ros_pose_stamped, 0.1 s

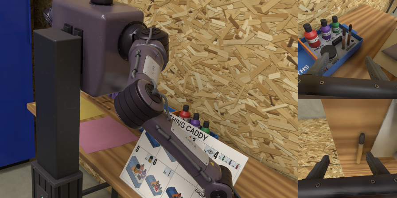R 151 -595 49, 57 -2 -82, 3 100 0, 81. L 333 45 180, 46 -70 -55, -83 -55 0, 80. Base. Camera -707 -1033 846, 64 66 -39, 74 -67 8
right_pose: {position: {x: 0.1507, y: -0.5953, z: 0.0486}, orientation: {x: 0.016, y: 0.953, z: -0.006, w: 0.301}}
right_gripper: {position: 0.0807}
left_pose: {position: {x: 0.3332, y: 0.0450, z: 0.1798}, orientation: {x: 0.775, y: -0.416, z: 0.418, w: 0.226}}
left_gripper: {position: 0.0796}
base: {forward: 0.0000, left: 0.0000, turn_left: 0.000}

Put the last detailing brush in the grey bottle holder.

right_pose: {position: {x: 0.1516, y: -0.5919, z: 0.0448}, orientation: {x: 0.015, y: 0.953, z: -0.006, w: 0.301}}
left_pose: {position: {x: 0.3330, y: 0.0449, z: 0.1799}, orientation: {x: 0.775, y: -0.416, z: 0.418, w: 0.226}}
